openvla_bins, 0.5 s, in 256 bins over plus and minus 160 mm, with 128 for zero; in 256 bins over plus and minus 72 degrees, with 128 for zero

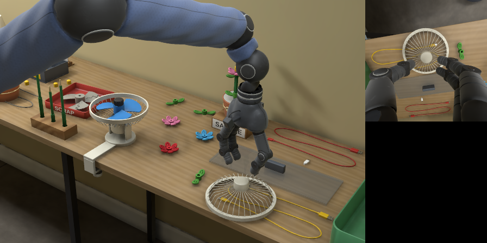R 155 100 1426, -2 87 49, -67 -38 64, 52, tips 0 -38 177, 15 36 178, -15 36 178. Base. Camera 903, 1 -87 -49

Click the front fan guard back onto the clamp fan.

127 138 134 128 128 128 87 128 128 128 128 128 128 128 128 128 128 128 128
